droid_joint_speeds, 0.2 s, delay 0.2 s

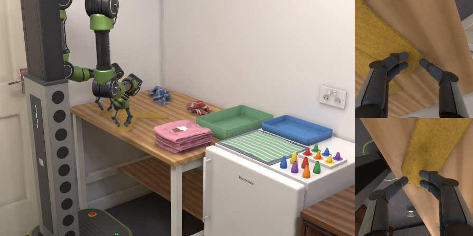R joints -34 -7 92 32 -110 55, 288 -16 34, 0 0 -100, 96 -28 0, 22, tips 0 -20 145, 12 19 147, -12 19 147. L joints 1 -7 93 -29 -114 -48, 358 279 35, 0 1 -100, -74 67 1, 22, tips 0 20 145, 12 -19 147, -12 -19 147. Torso joints 757. Base. Camera -1068 -2205 956, 59 74 -33, 78 -62 0

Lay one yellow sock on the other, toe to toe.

[0.01, 0.01, -0.08, -0.01, 0.06, -0.04, 0.83, 0.000, 0.000, 0.000, 0.000, 0.000, 0.000, 0.000, 0.000, 0.000, 0.00, 0.01, -0.09, 0.02, 0.06, 0.04, 0.83, 0.000, 0.000, 0.000, 0.000, 0.000, 0.000, 0.000, 0.000, 0.000, 0.000, 0.000, 0.000, 0.00]
